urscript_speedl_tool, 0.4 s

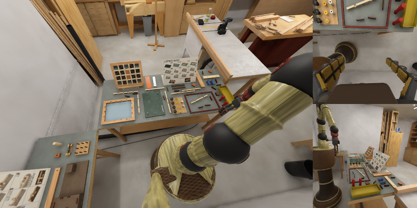R 562 737 356, 0 100 0, 98 0 22, 132. Base. Camera 1885, 0 87 50, 100 0 0

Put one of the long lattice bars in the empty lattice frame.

speedl(in_tool([0.004, 0.002, 0.003, 0.00, 0.00, 0.00]), a=5)
rq_move(0)
set_base([0.126, -0.011, 0.123])
